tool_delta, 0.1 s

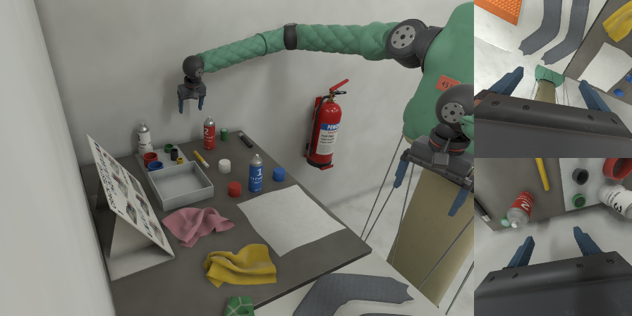R -180 623 1340, -13 96 24, -89 0 -47, 78. L 426 454 570, 0 100 0, -65 0 76, 110. Base. Camera 838, 2 55 84, 100 -3 0

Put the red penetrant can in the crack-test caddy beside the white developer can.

R508448503501501500504 L500500500 B500500500
